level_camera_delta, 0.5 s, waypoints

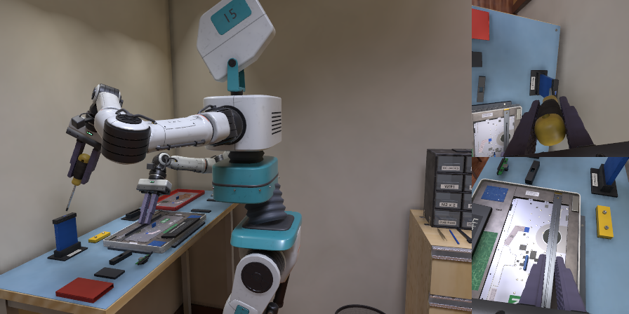R -358 413 1241, -18 82 -55, -95 0 31, 16. L -467 182 976, -46 87 20, -88 -48 5, 33. Base. Camera 449, 0 14 99, 100 2 0

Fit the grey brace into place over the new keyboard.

R493475496500503499501 L500500500500500500490 B500500500
